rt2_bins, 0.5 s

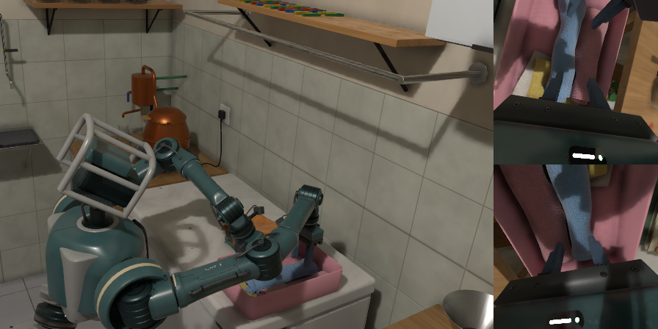R 598 -142 76, -2 -1 -100, -6 100 -1, 46. L 467 -146 97, 51 -24 -83, 4 -95 31, 46. Base. Camera -291 -1138 927, 51 77 -39, 85 -53 8

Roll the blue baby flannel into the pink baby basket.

0 128 126 146 128 128 128 149 124 130 144 128 128 128 149 128 128 128
